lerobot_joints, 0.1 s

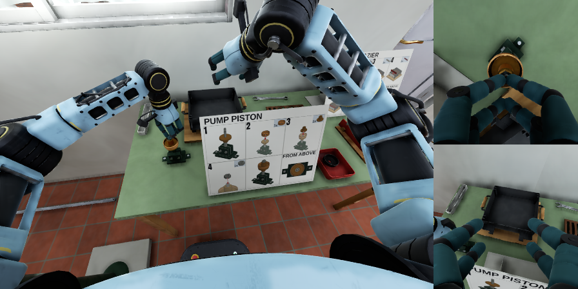R joints 81 34 -52 117 -123 99 -38, 521 -82 1170, 69 19 -69, 26 -97 0, 57, tips 19 -37 131, 19 37 131, -19 37 131, -19 -37 131. L joints 80 30 -78 86 81 -97 -81, 515 119 949, 0 0 -100, 72 70 0, 0, tips 19 8 128, 19 -8 129, -19 -5 130, -19 4 130. Torso joints 686. Base. Camera 124 -8 1379, 60 -6 -80, -10 -99 0
{"right_j1.pos": 80.8, "right_j2.pos": 34.0, "right_j3.pos": -51.6, "right_j4.pos": 117.2, "right_j5.pos": -123.5, "right_j6.pos": 98.7, "right_j7.pos": -37.9, "right_grip.pos": 51, "right_thumb_x.pos": 18.6, "right_thumb_y.pos": -36.8, "right_thumb_z.pos": 130.9, "right_index_x.pos": 18.6, "right_index_y.pos": 36.6, "right_index_z.pos": 131.0, "right_middle_x.pos": -18.6, "right_middle_y.pos": 37.0, "right_middle_z.pos": 130.9, "right_ring_x.pos": -18.6, "right_ring_y.pos": -36.9, "right_ring_z.pos": 131.1, "left_j1.pos": 80.3, "left_j2.pos": 30.0, "left_j3.pos": -77.7, "left_j4.pos": 86.0, "left_j5.pos": 81.2, "left_j6.pos": -97.0, "left_j7.pos": -81.3, "left_grip.pos": 0, "left_thumb_x.pos": 19.3, "left_thumb_y.pos": 7.9, "left_thumb_z.pos": 128.2, "left_index_x.pos": 18.6, "left_index_y.pos": -7.9, "left_index_z.pos": 128.6, "left_middle_x.pos": -18.6, "left_middle_y.pos": -5.5, "left_middle_z.pos": 129.8, "left_ring_x.pos": -18.6, "left_ring_y.pos": 3.5, "left_ring_z.pos": 130.4, "t1.pos": 685.7, "forward.pos": 0.0, "left.pos": 0.0, "turn_left.pos": 0.0}

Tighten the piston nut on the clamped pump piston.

{"right_j1.pos": 80.9, "right_j2.pos": 33.8, "right_j3.pos": -51.6, "right_j4.pos": 116.8, "right_j5.pos": -123.5, "right_j6.pos": 98.7, "right_j7.pos": -38.0, "right_grip.pos": 52, "right_thumb_x.pos": 18.6, "right_thumb_y.pos": -36.8, "right_thumb_z.pos": 130.8, "right_index_x.pos": 18.6, "right_index_y.pos": 36.7, "right_index_z.pos": 130.9, "right_middle_x.pos": -18.6, "right_middle_y.pos": 37.3, "right_middle_z.pos": 130.9, "right_ring_x.pos": -18.6, "right_ring_y.pos": -37.4, "right_ring_z.pos": 131.4, "left_j1.pos": 79.8, "left_j2.pos": 30.1, "left_j3.pos": -78.3, "left_j4.pos": 86.5, "left_j5.pos": 80.7, "left_j6.pos": -96.1, "left_j7.pos": -86.4, "left_grip.pos": 0, "left_thumb_x.pos": 18.4, "left_thumb_y.pos": -16.3, "left_thumb_z.pos": 112.1, "left_index_x.pos": 18.6, "left_index_y.pos": 28.0, "left_index_z.pos": 99.8, "left_middle_x.pos": -18.6, "left_middle_y.pos": 33.3, "left_middle_z.pos": 94.9, "left_ring_x.pos": -18.6, "left_ring_y.pos": -36.2, "left_ring_z.pos": 93.3, "t1.pos": 685.1, "forward.pos": 0.1, "left.pos": 0.2, "turn_left.pos": 0.0}
